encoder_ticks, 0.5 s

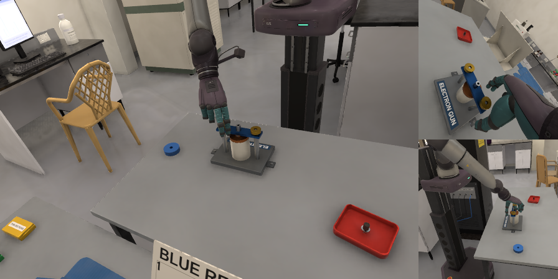R joints 52 66 45 109 -58 5 -20, 506 -9 128, 0 0 -100, 72 70 0, 80, tips 15 -1 125, 24 94 126, 6 94 125, -10 40 66, -21 39 59. Torso joints 891. Base. Camera 1027 426 578, -58 -56 -60, -60 79 -15
2634,2801,2556,3293,1386,2105,1824,80,15,-1,125,24,94,126,6,94,125,-10,40,66,-21,39,59,891,0,0,2048

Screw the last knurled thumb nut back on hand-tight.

2638,2808,2558,3291,1384,2104,1818,62,15,9,125,23,83,126,6,82,125,-10,40,65,-21,38,59,891,0,0,2048
